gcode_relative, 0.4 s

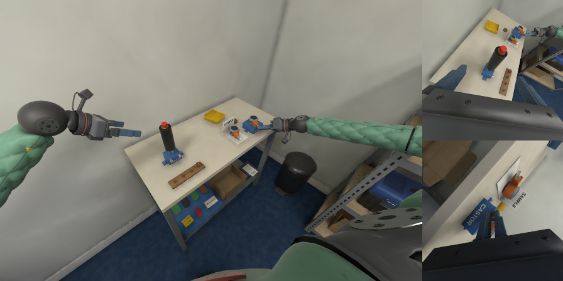R 706 -517 851, 64 63 -44, -29 73 62, 9. L 642 113 1062, 37 -70 -62, -82 -56 14, 110. Base. Camera 132 -30 1421, 69 -23 -69, -32 -95 0

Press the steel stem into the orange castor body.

T1 G91 G1 X-11.5 Y-4.5 Z-0.9 A0.0 B0.0 C0.0 S0.3
T2 G91 G1 X2.2 Y0.4 Z-1.4
M100 (base) 0.6 0.1 0.2
